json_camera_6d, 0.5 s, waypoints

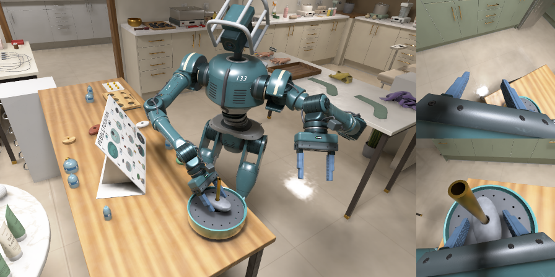R 33 229 990, 52 85 10, -54 43 -72, 74. L 304 106 779, -8 99 -15, -100 -7 3, 70. Base. Camera 820, 5 -84 -55
{"right": {"position": [0.033, 0.229, 0.990], "rotation": [0.657, -0.321, -0.682, -0.543, 0.425, -0.724], "gripper": 0.074}, "left": {"position": [0.304, 0.106, 0.779], "rotation": [-0.019, -0.157, -0.987, -0.997, -0.072, 0.031], "gripper": 0.070}, "base": [0.000, 0.000, 0.000]}

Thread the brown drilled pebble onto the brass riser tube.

{"right": {"position": [-0.071, 0.088, 1.020], "rotation": [0.529, -0.249, -0.811, -0.744, 0.323, -0.585], "gripper": 0.074}, "left": {"position": [0.304, 0.106, 0.779], "rotation": [-0.019, -0.157, -0.987, -0.997, -0.072, 0.031], "gripper": 0.070}, "base": [0.000, 0.000, 0.000]}
